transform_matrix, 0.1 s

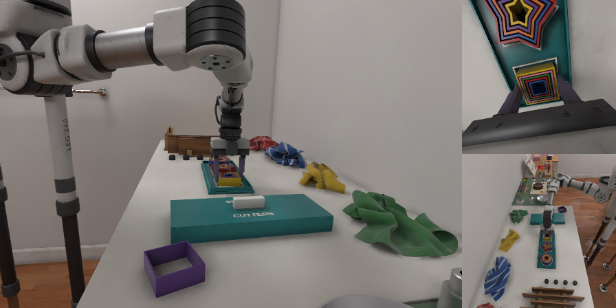R 546 334 33, 0 0 -100, 91 40 0, 63. Base. Camera 727 -426 272, -22 95 -21, 97 23 4
matrix: -0.404 0.915 0.002 0.546 0.915 0.404 0.000 0.334 -0.001 0.001 -1.000 0.033; gripper: 0.063
base: 0.000 0.000 0.000

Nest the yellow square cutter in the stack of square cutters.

matrix: -0.405 0.915 0.003 0.546 0.915 0.405 0.001 0.334 -0.001 0.003 -1.000 0.033; gripper: 0.085
